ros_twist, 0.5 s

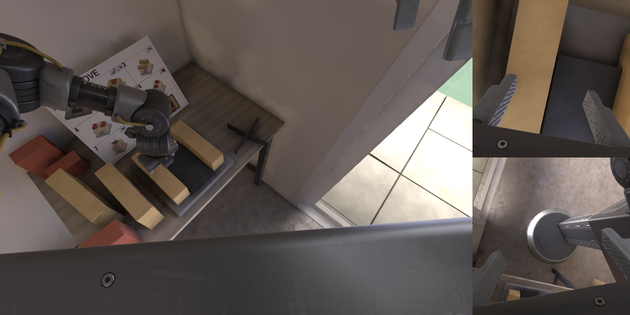R 320 -214 1363, -40 -21 -89, -90 25 35, 110. L 470 217 846, 23 22 -95, 69 -72 -1, 77. Base. Camera 114 -4 1497, 47 -4 -88, -8 -100 0

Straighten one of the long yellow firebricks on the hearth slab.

right_twist: {linear: {x: 0.000, y: 0.000, z: 0.000}, angular: {x: 0.00, y: 0.00, z: 0.00}}
right_gripper: {position: 0.110}
left_twist: {linear: {x: 0.143, y: -0.153, z: -0.008}, angular: {x: 0.03, y: -0.04, z: 0.01}}
left_gripper: {position: 0.077}
cmd_vel: {linear: {x: 0.000, y: 0.000}, angular: {z: 0.000}}
